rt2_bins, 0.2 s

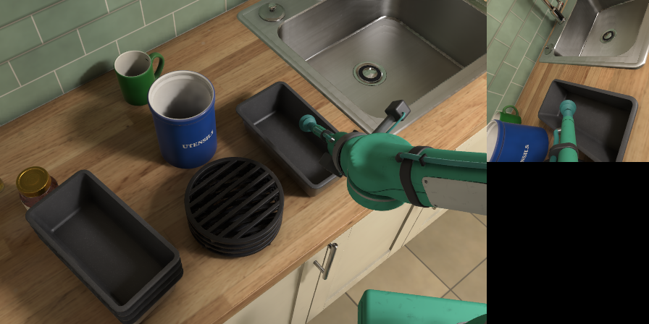R 440 325 115, 72 31 -62, -10 -84 -54, 40. Camera -198 359 911, 56 8 -83, 13 -99 0

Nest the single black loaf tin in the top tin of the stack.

0 129 129 127 121 143 128 0
